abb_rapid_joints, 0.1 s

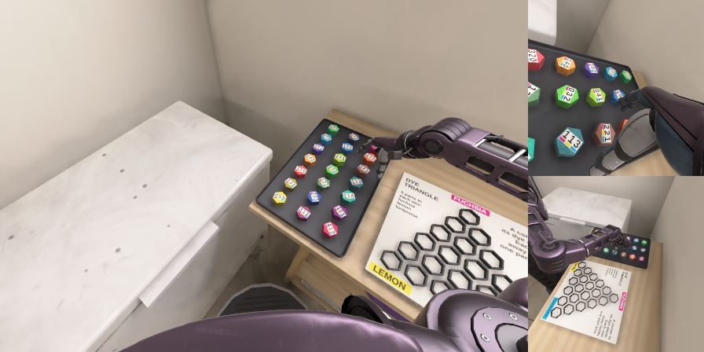R joints 67 82 -79 107 74 -45 25, 464 -348 927, -5 7 -100, 99 11 -5, 81, tips 13 -11 103, 20 89 104, 5 90 105, -9 33 56, -18 33 50. Torso joints 674. Base. Camera 122 -9 1384, 57 -4 -82, -8 -100 0
MoveAbsJ [66.5,82.4,-79.3,107.1,73.6,-45.3,24.9], vmax, fine, tool0;
g_MoveTo 80.6;
Set_thumb [12.7,-10.6,103.2];
Set_index [19.8,88.9,104.3];
Set_middle [5.2,89.6,105.3];
Set_ring [-8.6,33.4,55.8];
Set_little [-18.1,32.5,50.4];
Set_torso [673.8];
Set_base [0.0,0.0,0.0];

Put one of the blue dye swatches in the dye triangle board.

MoveAbsJ [81.0,69.4,-93.5,93.0,79.9,-43.8,17.5], vmax, fine, tool0;
Set_thumb [12.5,-10.3,103.3];
Set_index [19.9,89.0,104.3];
Set_middle [5.3,89.6,105.3];
Set_ring [-8.6,33.6,55.7];
Set_little [-17.9,32.5,50.4];
Set_torso [674.7];
